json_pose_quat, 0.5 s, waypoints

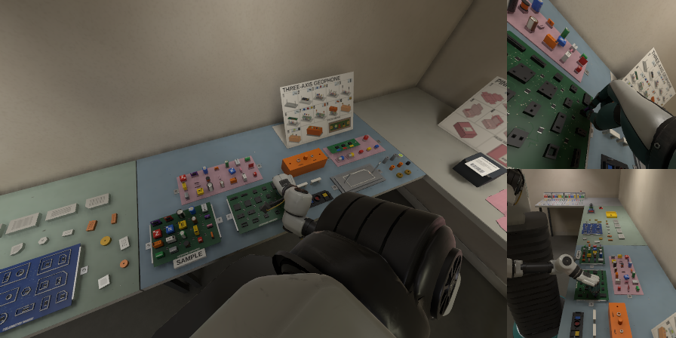R 306 -423 35, 14 -23 -96, 90 -37 22, 0, tips 14 44 122, 16 56 126, 6 45 63, -10 43 56, -22 41 51. Base. Head -41 52. Camera 43 -51 737, 47 -41 -78, -66 -75 0
{"arm": {"position": [0.306, -0.423, 0.035], "rotation": [0.137, 0.828, 0.544, -0.007], "gripper": 0.000, "thumb": [0.014, 0.044, 0.122], "index": [0.016, 0.056, 0.126], "middle": [0.006, 0.045, 0.063], "ring": [-0.010, 0.043, 0.056], "little": [-0.022, 0.041, 0.051]}, "base": [0.000, 0.000, 0.000], "head": [-0.720, 0.900]}

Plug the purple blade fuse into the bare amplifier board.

{"arm": {"position": [0.303, -0.424, 0.025], "rotation": [0.133, 0.829, 0.543, -0.010], "thumb": [0.021, 0.077, 0.103], "index": [0.025, 0.016, 0.100], "ring": [-0.010, 0.044, 0.056]}}
